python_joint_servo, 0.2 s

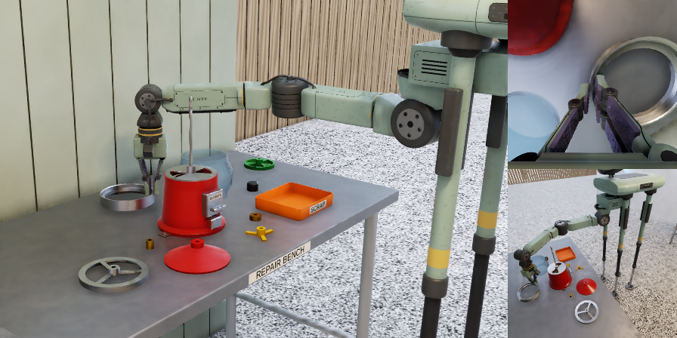R joints 6 91 -95 45 -86 87 -91, 887 201 49, 0 0 -100, 76 65 0, 7. Torso joints 611. Base. Camera -368 1381 645, 58 -75 -30, -79 -62 2
arm.servo_j([0.099, 1.584, -1.659, 0.791, -1.497, 1.522, -1.587])
arm.gripper.move(0.007)
torso.move(0.611)
base.move(0.000, 0.000, 0.000)

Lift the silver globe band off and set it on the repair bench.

arm.servo_j([0.104, 1.570, -1.667, 0.804, -1.509, 1.499, -1.579])
arm.gripper.move(0.000)
